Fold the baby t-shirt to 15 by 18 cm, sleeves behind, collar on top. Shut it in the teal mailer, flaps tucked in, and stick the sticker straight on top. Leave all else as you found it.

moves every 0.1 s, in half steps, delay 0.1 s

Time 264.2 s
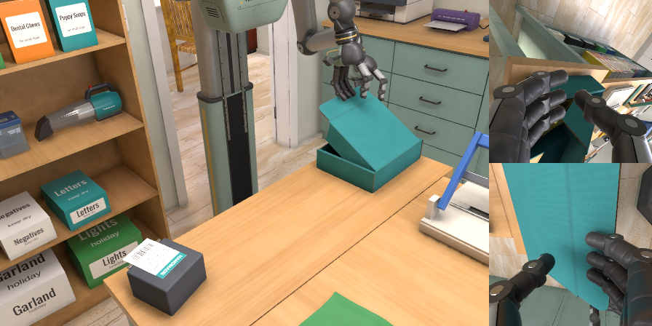C531 R571625544517596479436527572034t500473645i523525646m500525646r477525647e505521523 L598645578534577446572442463007t500513645i523488646m500488646r477488646e556628689

L499504486495530484500e551476539
L497506482494530482500t500499500m500501500r500501500
L493506480493528480500t500497499i500501500
L493506480492526479500t500499500
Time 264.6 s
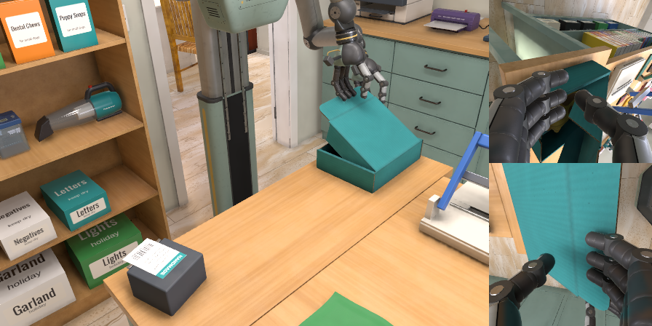C531 R572625545517596479436527572034t500473645i523525646m500525646r477525647e505521523 L599647574530571436554433449007t500514645i523489646m500488646r477488646e564624695

L493506480493524478500t500498500m500501500r500501500
L494506482493522478500t500500501
L495508484492520479500t500498500i500501500
Rr500501500 L496506485491516482500t500500501
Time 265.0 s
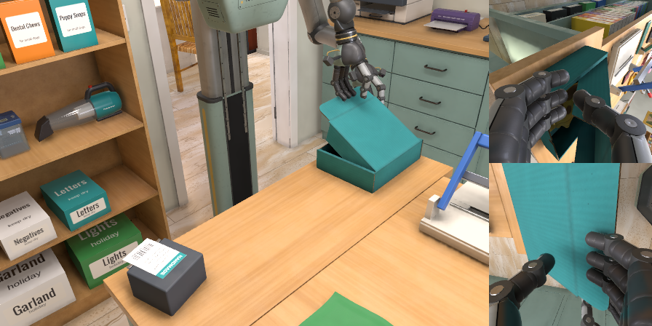C531 R571625545517596479436527572034t500473645i523525646m500525646r477525647e505521523 L598648570528563428532423445005t500512645i523489646m500489646r477489646e568621700

L495504486494508489500
L495504486498504494500
L496504485
L496504488t500500499
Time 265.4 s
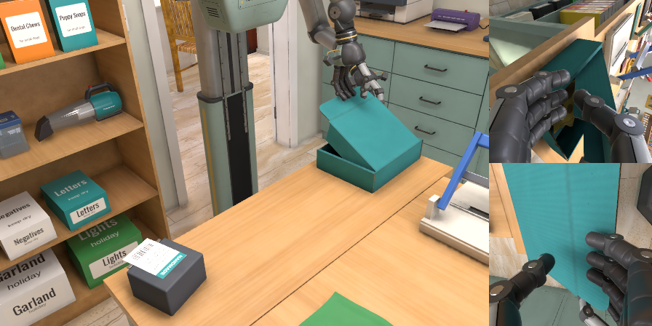C531 R571625545517596479436527572034t500473645i523525646m500525646r477525646e505521523 L598650566527558423520418446004t500512645i523490646m500490646r477490646e568621700

L495502494
hold
L497498500
hold
hold
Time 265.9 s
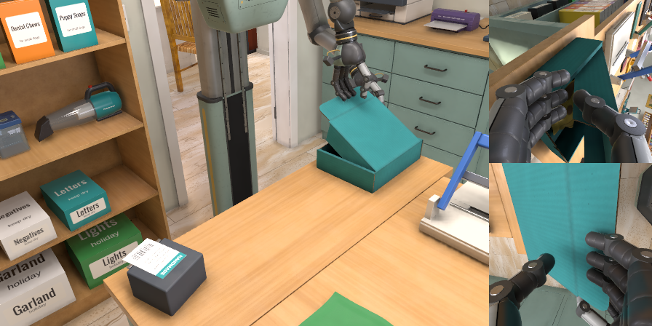C531 R571625545517596479436527572034t500473645i523525646m500525646r477525646e505521523 L597651564527558423520418446004t500512645i523490646m500490646r477490646e568622698

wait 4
L494504502500496500500
L492508506500494500500
L494506499
Rr500501501 L500504490499498498500
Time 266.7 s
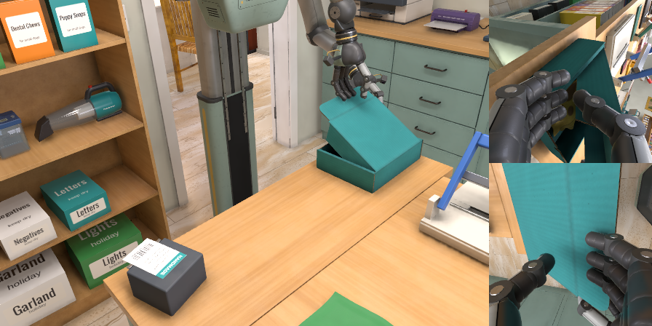C531 R572625545517596479436527572034t500473645i523525646m500525646r477525646e505521523 L597652565529558424521418446004t500512645i523490646m500490646r477490646e566622699

L504504485
L502502483
Rr500502500 L504500485
L505502486
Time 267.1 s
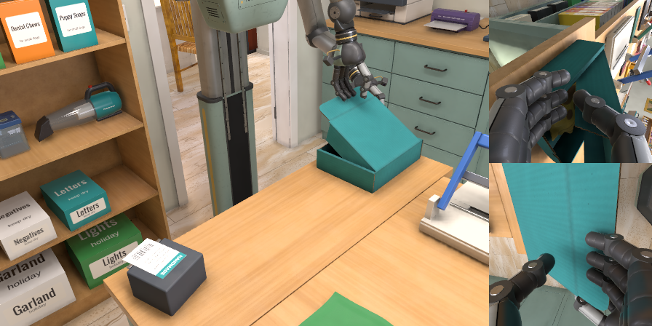C531 R571625545517596479436527572034t500473645i523525646m500525646r477525647e505521523 L598653562530557424521418447004t500512645i523490646m500490646r477490646e566624695

L503502488
L502500489r500498501e497508482
L501500492
L499500496
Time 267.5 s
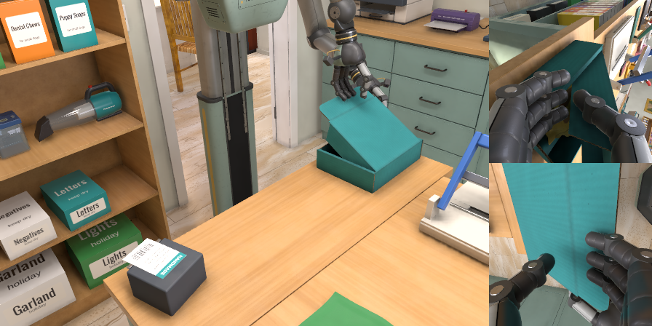C531 R571625545517596479436527572034t500473645i523525646m500525646r477525646e505521523 L599653559530557424521418447004t500512645i523490646m500490646r477492646e566625692

L499500498r500497501
hold
Lr500496501
Lr500496502
R496498501499500498500
R494498505498500497500 Lr500496502
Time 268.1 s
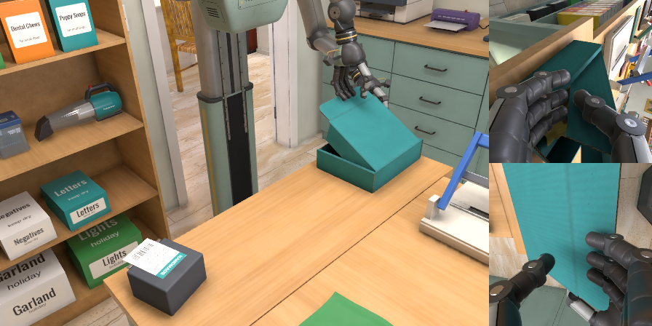C531 R571625545517596479436527572034t500473645i523525646m500525646r477525646e505521523 L599653559530557424521418447004t500512645i523490646m500490646r477491646e566625692

R492498509496500495500 L497502500r500496501
R492502509495500494500r500502501 L497504500r500496501
R492508509495498494500
R492512509492500493500 Lr500495501
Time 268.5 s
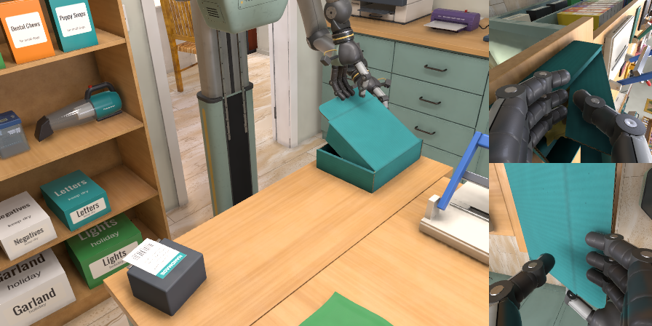C531 R571625546521595477437531572034t500473645i523525646m500525646r477525646e505521523 L599653559530557424521418447004t500512645i523490646m500490646r477491647e566625692

R493512510492500493500
R494512509492500493500m500500501
R496514508491500492500m500501501 Lr500495501
R496516508490500493500i500502501r500504501 Lr500495501
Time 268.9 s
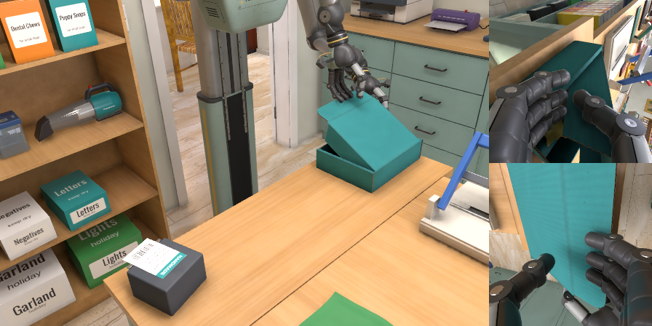C531 R569627547525593472439538570033t500473645i523524646m500524646r477524647e507522524 L599653559530557424521418447004t500512645i523490646m500490646r477491647e566625692

R496518508490500493500e522508516
R498518507490500490500i500503501r500505501e520504517
R499516506490500490500m500503501e519508516
R501514504491500492500r500506501
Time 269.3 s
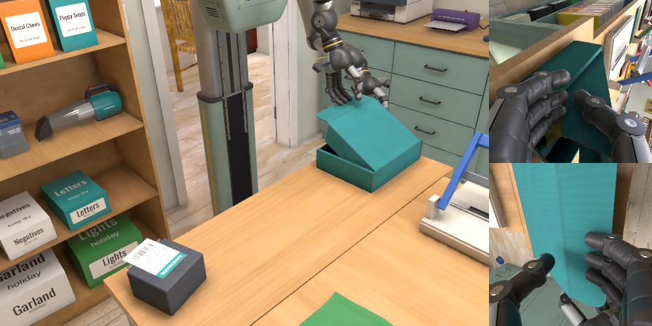C531 R569630549531589465441546566032t500473645i523523646m500523646r477523646e511523527 L599653559530558424521418447004t500512645i523490646m500490646r477490647e566625692

R500514503492500493500i500504501 Lr500496500
R501516502492500493500m500504501r500506501 L497504500
R501514502492500493500
R500510500i500504501r500506501
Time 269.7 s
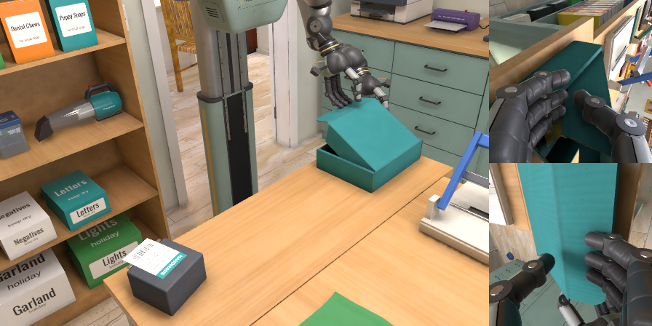C531 R569632549536585460444553563033t500473645i523524646m500524646r477524646e514525529 L599653559530558424522418447004t500512645i523490646m500490646r477490647e566625691

R500506500i500504501m500504501 Lr500496499
Rr500505502
Ri500504501r500505502
hold
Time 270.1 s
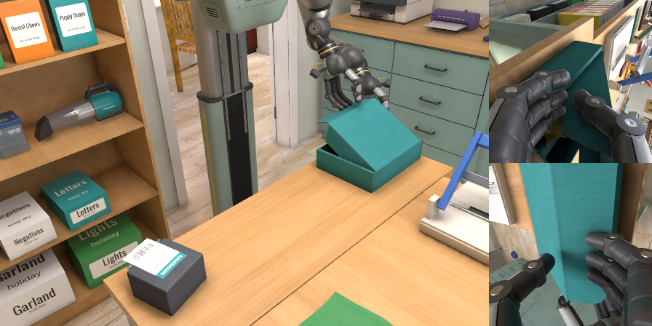C531 R569633549537583459445555562033t500473645i523524646m500524646r477525646e515525530 L599653558530558424522418447004t500512645i523490646m500490646r477490647e566625691

Ri500504501m500504501
Rt500499500i500505501m500504501r500506501
R500504500502502503500 Lr500497500
R502506496505502506500i500505501m500505501
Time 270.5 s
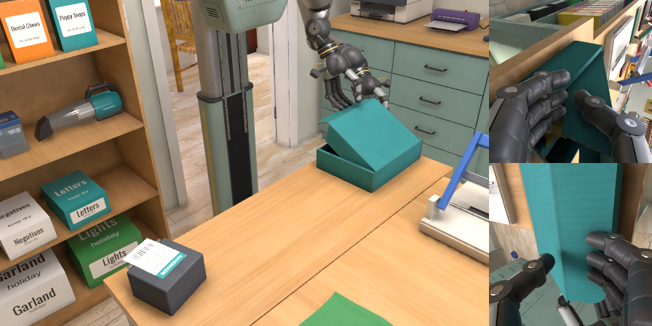C531 R569633549537583459445555562035t500473645i523526647m500525647r477526647e515525530 L599653558530558424522418447004t500512645i523490646m500490646r477490646e567625691

R504506492509502508500t500495500i500509501m500509501r500510501
R506506491512500509500t500499500i500505501m500506501r500507502
R507508490513500510500t500496500i500508500m500509501r500510501
R507510490514500512500t500499500i500505500m500506501r500507501 Lr500497500
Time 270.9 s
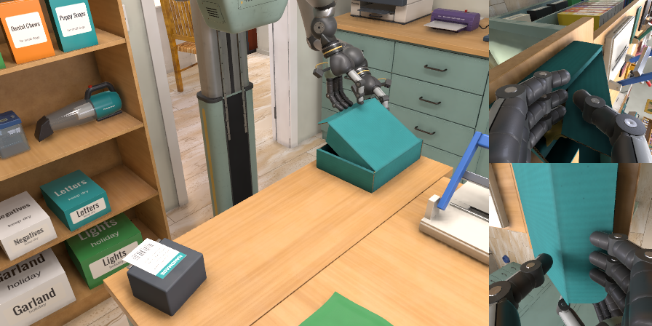C531 R570633548532588464442548566041t500471645i523530647m500529647r477529647e513526527 L599653559530558424522418447004t500512645i523490646m500490646r477490646e566625691

R507510490515500514500t500495500i500506500m500508500r500511500 Lr500497500
R506510491515500514500t500498499i500498499m500505499r500507500 Lr500497501
R506512491515500514500t500495500i500500499m500508500r500508500
R506514491514500512500t500497500i500498500r500502500
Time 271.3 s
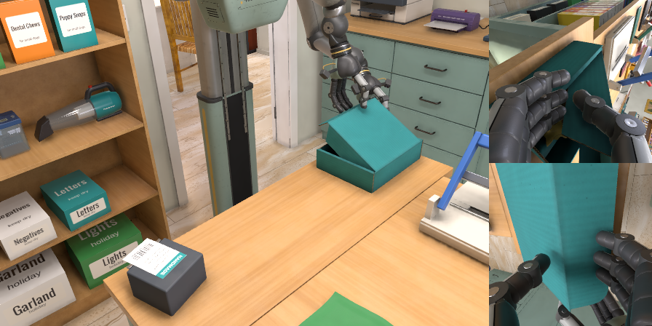C531 R572635547523594474438534570048t500468645i523535647m500533646r477537647e510527524 L599653558530558424522418447004t500512645i523490646m500490646r477490647e566625691

R506512488513500510500t500494500i500503500m500509500
R506512491512500509500t500495500i500504501m500502500r500498500
R504512492510500507500m500498500
R502512493509500506500i500503501m500496500
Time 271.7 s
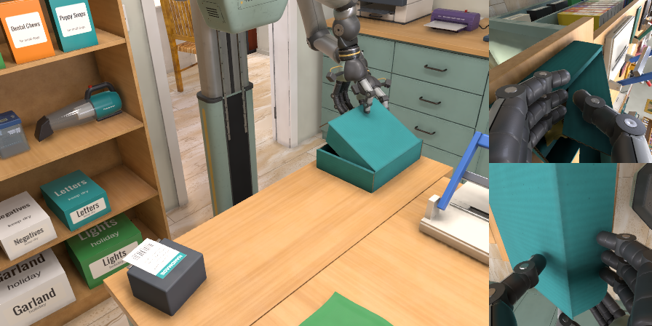C531 R573637545514598484435521573061t500463645i523537646m500542647r477539647e509530523 L599653559530558424522418447004t500512645i523490646m500490646r477490647e566625692

R502510493506500505500r500498499
R501508494504500502500
Ri500500499m500498500r500498500
R499504498500500500500i500499500
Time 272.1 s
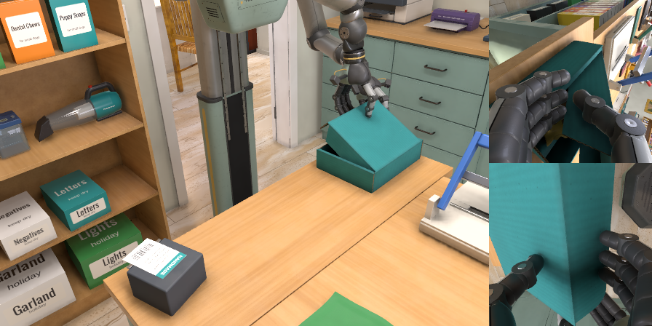C531 R574639545509599489435514574060t500461645i523539647m500539647r477539646e509532523 L599653559530558424522418447004t500512645i523490646m500490646r477490647e566625692

Rr500497500
Rm500497500
Ri500499500 Lr500496500
Rt500502500m500498500r500498500
R499504496498502497500t500506499i500497500m500497500r500497500
R501506494495502496500
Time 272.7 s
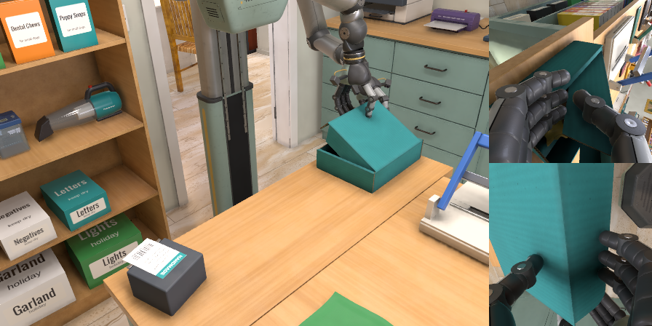C531 R574639545509599490434514574060t500461645i523538647m500539647r477538646e510532523 L599653559530558424521418447004t500512645i523490646m500490646r477491647e566625691

R501506494492500493500
R499506496491500492500r500496500
R499508496488500491500
R499508496488500491500
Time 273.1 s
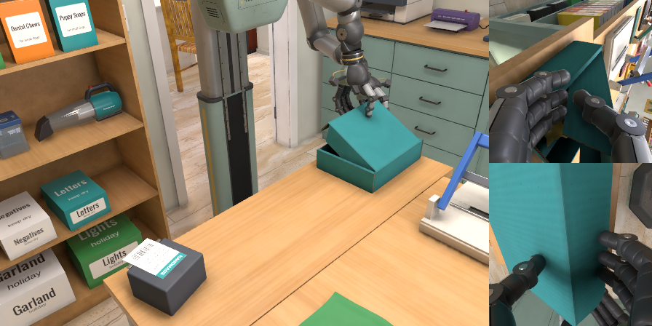C531 R574640544513598485435520574056t500464644i523538647m500538647r477538646e509532523 L599653559530558424522418447004t500512645i523490646m500490646r477491646e566625691

R499508496487502490500e506498505
R499508496487502490500e508498507
R499508496487500490500 Lr500495500
R499508496487500490500 Lr500495500
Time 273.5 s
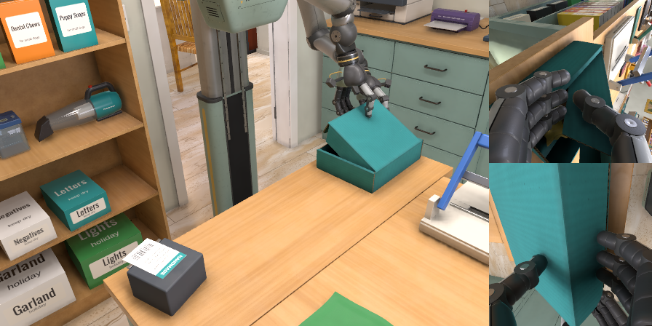C531 R574641544520595477438531572053t500465644i523536647m500536647r477536646e511531524 L599653558530558424521418447004t500512645i523490646m500490646r477491647e566625691

R499506496490500490500i500499500m500498500 Lr500495501
R501504494491500492500
R501504494494500495500
Ri500499500m500499500
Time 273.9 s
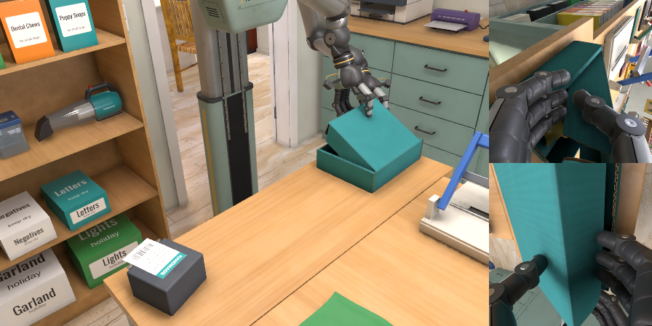C531 R575641543527592470440540569052t500466644i523536647m500536647r477535646e511531525 L599653558530557424522418447004t500512645i523490646m500490646r477490646e566625691

Lr500495501
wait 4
Rt500500501
hold
Lr500494501
hold
Lr500494501
Lr500494502
hold
R501502494
hold
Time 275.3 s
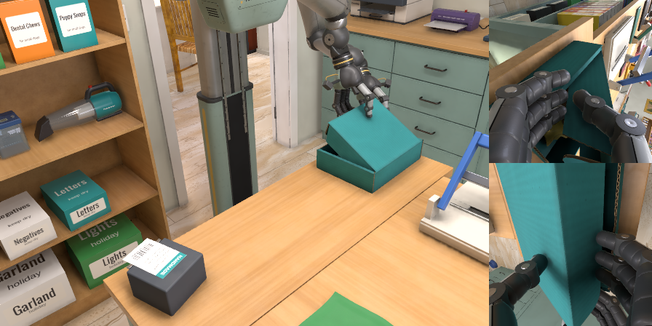C531 R575641543527591469440541568052t500466645i523536646m500535646r477535646e512532525 L599653558530557424522418447004t500512645i523490646m500490646r477490647e566625691

R501502494
R501502494
R501500494
R501500494 Lr500494501
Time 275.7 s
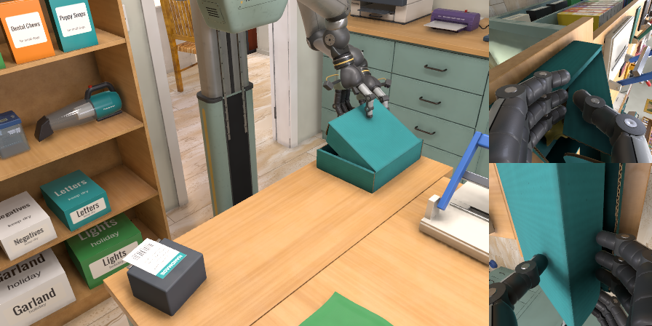C531 R575642543527591469440541568052t500466645i523536646m500535646r477535646e512532525 L599653558530557424522418447004t500512645i523490646m500490646r477490647e566625691

hold
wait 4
L497504502502500499500r500493501
L498504504504500499500
L498504507506500501500
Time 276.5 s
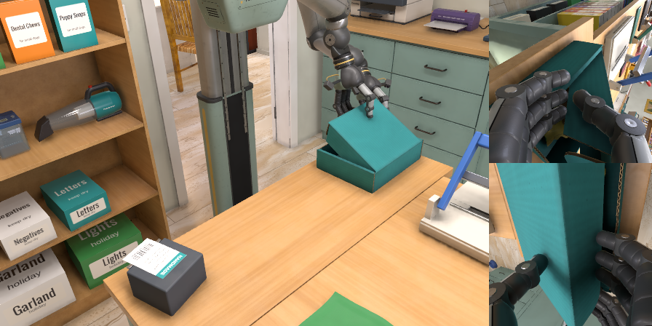C531 R575642543527591469440541568052t500466645i523536646m500535646r477535646e512532525 L599653559530558424522419446004t500512645i523490646m500490646r477491646e567625691

L497504510506500501500
L498504511506500501500r500492502
L498504511507502502500r500491502
Rt500504500i500495500m500496500r500495500 L500504510507502502500
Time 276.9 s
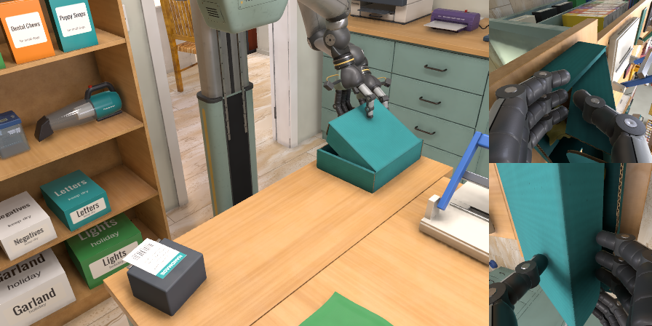C531 R575642543527591469440541569052t500466645i523536646m500535646r477535646e512532525 L599653560530561426523421444004t500512645i523490646m500490646r477492646e567625691

L499504508506500501500
Rm500496500 L498504507507500500500r500492502
Rt500504499 L496502508506500501500r500494502
L496502508506500501500
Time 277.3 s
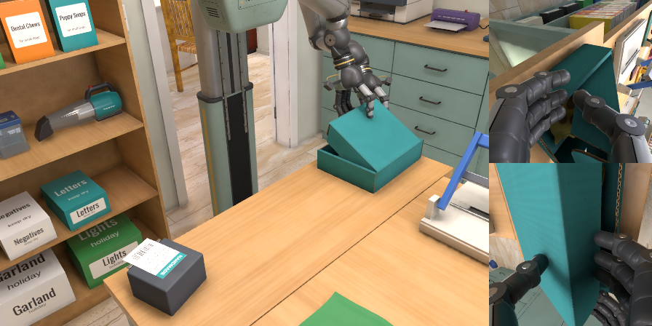C531 R575642543527591469440541568049t500467645i523533647m500534647r477534646e512532525 L600654562528565429524424440004t500512645i523490646m500490646r477488646e569624691

Rt500504499
L498504504503502500500
Lr500495502
Lr500494503
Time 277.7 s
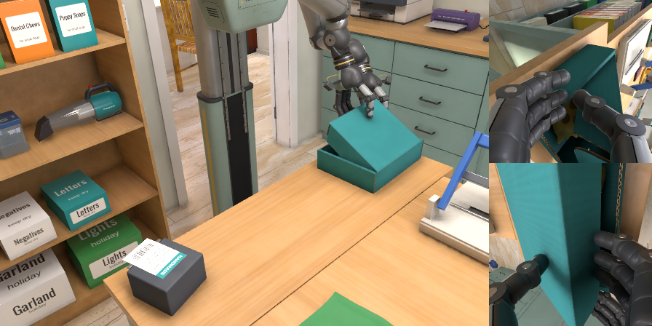C531 R575642543527591469440542568049t500467645i523533647m500534647r477534646e512532525 L600654563527567431525425438004t500512645i523490646m500490646r477489646e569624691

Lr500494503
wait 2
R497502500499500498500
R497504500496500498500
R496508501495500496500 L497504500
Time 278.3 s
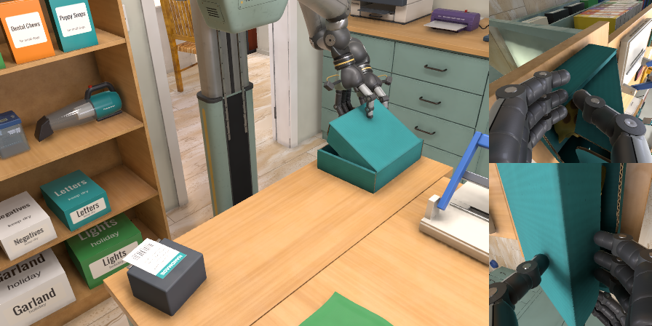C531 R575642542528591468440542568048t500467645i523533647m500533647r477533646e512532525 L600654563527567431525426438004t500512645i523490646m500490646r477490647e569624691

R494510502496500495500
R494512502496500495500
R494512502494502495500t500505499i500497499m500497499r500496499 Lr500492503
R495512504494502495500
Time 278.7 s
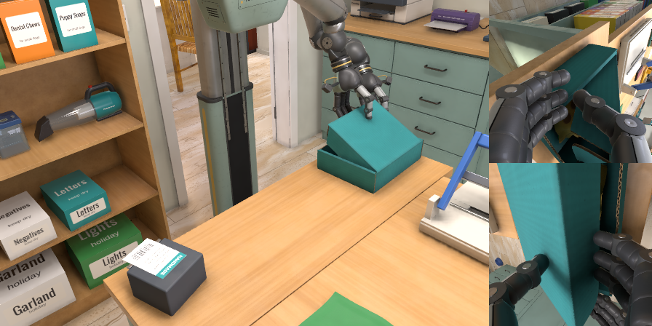C531 R575644543531589466441546567048t500467645i523533647m500533647r477533646e513533525 L600654563527567431525426438004t500512645i523490646m500490646r477491646e569624691

R497512502494500495500 Lr500491503
R496510501494500495500
R496510501496500495500
R496510501496500495500
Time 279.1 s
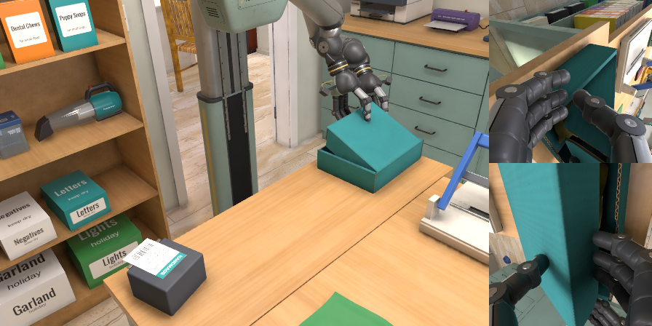C531 R574646544534586461444552565047t500468644i523532646m500532646r477532646e515535527 L600654563527567431525426438004t500512645i523490646m500490646r477491646e569624691

R496508501 Lr500490503
R497506500497500500500
hold
R497502500 L498504501r500490503
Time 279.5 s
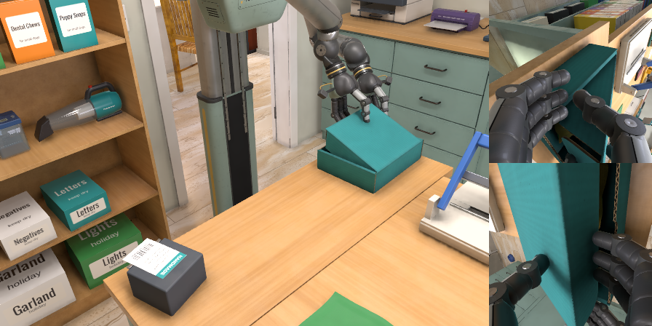C531 R574647544536584459445554563047t500468644i523532646m500532646r477532646e516537528 L600654563527567431525426438004t500512645i523490646m500490646r477491646e569624691

hold
Lr500489503
R497504500499500498500
R497506500498500497500
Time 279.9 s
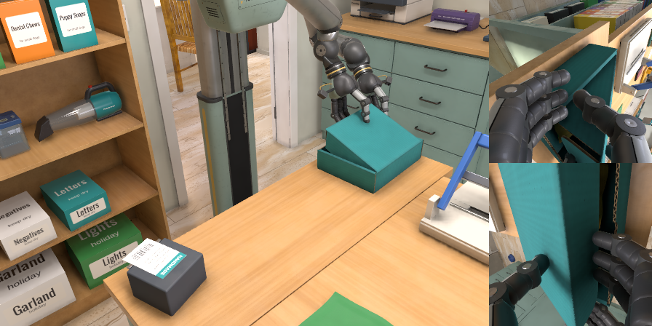C531 R574647544536584459445555563047t500468644i523532646m500532646r477532646e516537528 L600654563527567431525426438004t500512645i523490646m500490646r477491646e569624691

R497508500498500497500
R496510501496500495500 Lr500488503
R496510501495500496500
R497510500
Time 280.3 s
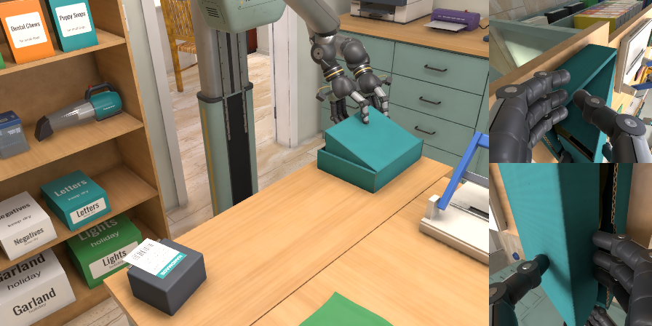C531 R574649544539581457446558561047t500468644i523532646m500532646r477532646e517539529 L600654563527567431525426438004t500512645i523490646m500490646r477491646e569624691

R499506498501500502500
R498504497506500505500 Lr500488504
R499502496508502507500
R500502497510502507500
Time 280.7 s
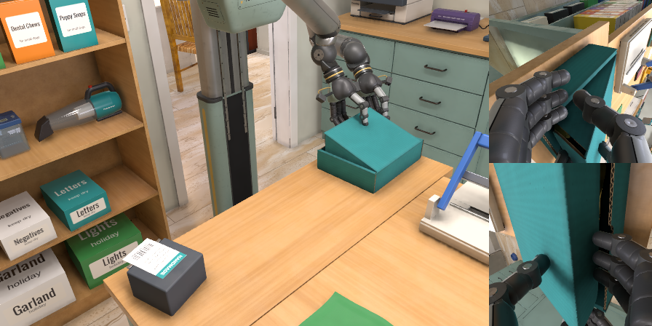C531 R573650544537583458445556562046t500469644i523532646m500532646r477532646e517539529 L600654563527567431525425438004t500512645i523490646m500490646r477491646e569624691

R500502497510500507500 Lr500487504
R502502496509500508500e494492495
R500502497506500505500
hold
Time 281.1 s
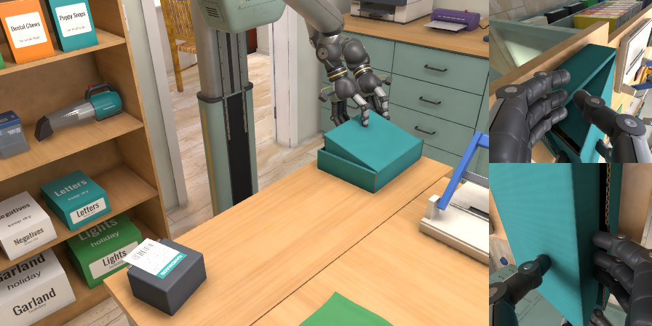C531 R574650544532587463443549566045t500470644i523532646m500532646r477532646e516538528 L600654563527567431525425438004t500512645i523490646m500490646r477490646e569624691

R499500498
Lr500487504
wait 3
L498504501
Rt500501500m500498500
R496500501502500503500i500499500m500499500r500499500
R494502505505500504500t500499500i500501500m500501500r500501500
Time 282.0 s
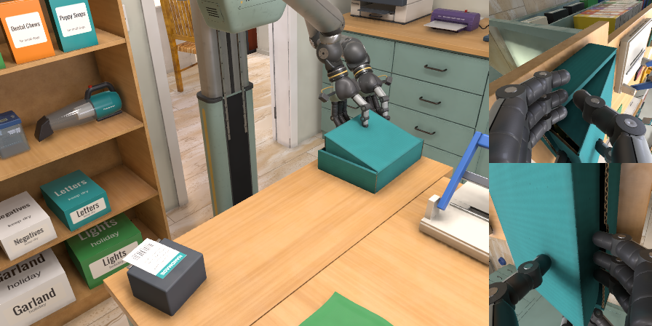C531 R574651544532587464442548566045t500470644i523532646m500532646r477532646e515538527 L600654563527567431525425438004t500512645i523490646m500490646r477490646e569624691

R494502505508500507500
R492502503510500510500
R492502503512500509500t500501500i500501500m500501500r500501500
R492502506513500510500t500501500i500502500m500502500r500502500 L497502502
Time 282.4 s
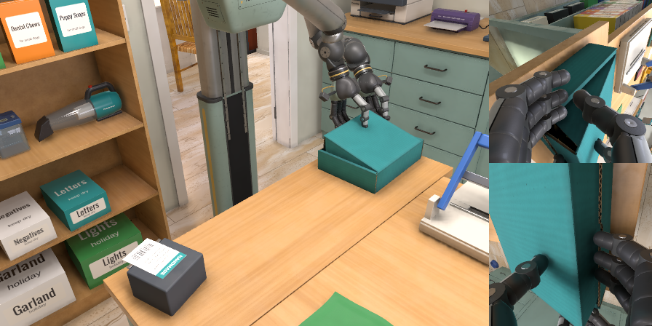C531 R573651545528591468440542568049t500466644i523533646m500533646r477534646e514538526 L600654563527567431525426438004t500512645i523490646m500490646r477490646e569624691

R492502506514500512500t500496500i500506500m500505500r500505500
R494502505514500512500t500492500i500507500m500507500r500506500 L497504502r500487504
R495504504514500512500t500492500i500505500m500505500
R498504501514500512500t500493500
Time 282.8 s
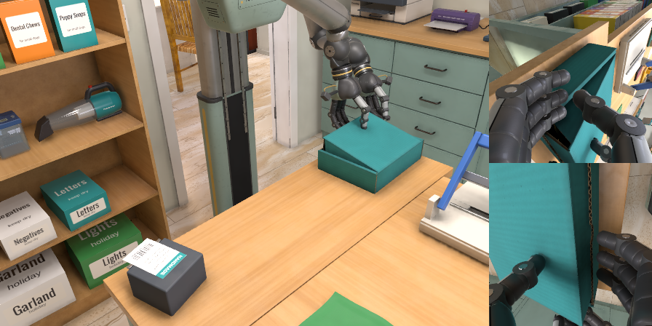C531 R572651546520595477437531571058t500462644i523537646m500537646r477538646e512538524 L600654562527567431525425438004t500512645i523490646m500490646r477489647e569624691

R500504500514500512500
R500506500514500512500t500496501
R498508501513500510500
R498506501512500509500
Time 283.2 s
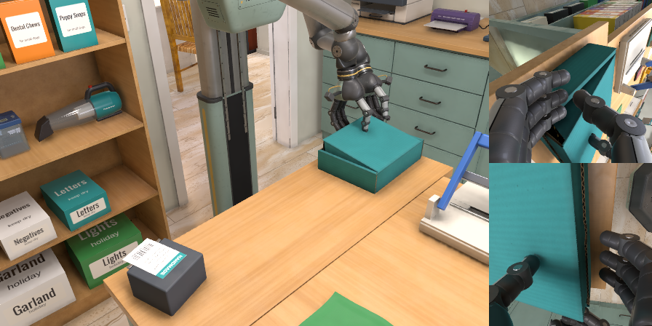C531 R571652546511598486435518574066t500457644i523539646m500540646r477540646e512539524 L600654563527567431525425438004t500512645i523490646m500490646r477489647e569624691

R499506498510500507500 L497504502
R499508498509500506500t500500501 Lr500488504
R499508498506500505500t500501501
R498506501506500505500
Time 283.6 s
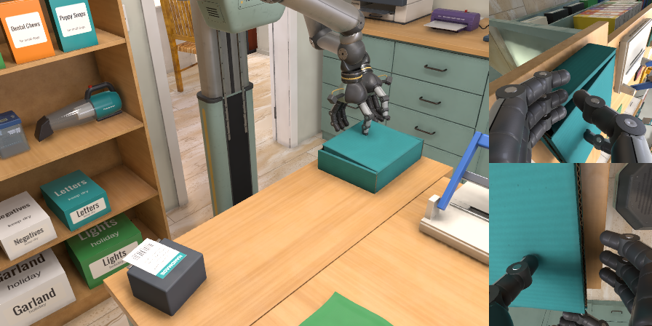C531 R571654547506600494434508575067t500455645i523539646m500540646r477540646e512541524 L600654563527567431525425438004t500512645i523490646m500490646r477489647e569624691

R498506501t500502500
R498506501502500503500
R497506502501500502500t500503500
R497504502t500503500
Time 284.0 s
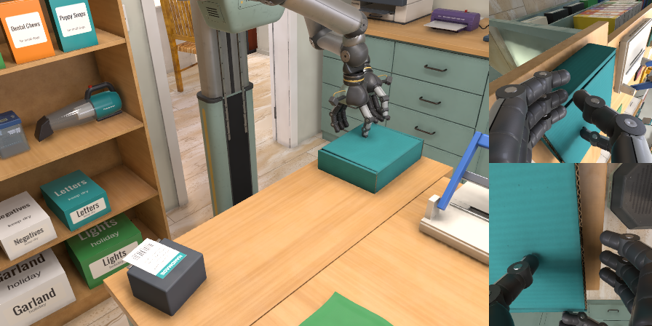C531 R572655546503600497434504575066t500456645i523539646m500540646r477540646e513542524 L600654563527567431525425438004t500512645i523490646m500490646r477489647e569624691

R496504501t500504500
Lr500489503
Rt500504500
Rt500505500
Rt500503500i500502501m500502501r500502501 L498502501t500502500i500498500m500498500r500487502
R497498502 L498500501i500497500r500486502
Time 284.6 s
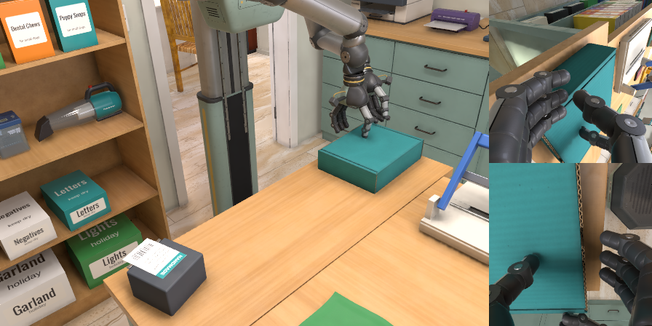C531 R572656546503600496434505575066t500456645i523539646m500540646r477540646e512542524 L600654563527567431525425438004t500512645i523490646m500490646r477490647e569624691

R497494502m500501500r500501500 L498496504r500486502
R497486502 L499490506r500487503
R497480500t500500499 L500484507
R497474500t500499500 L502476506
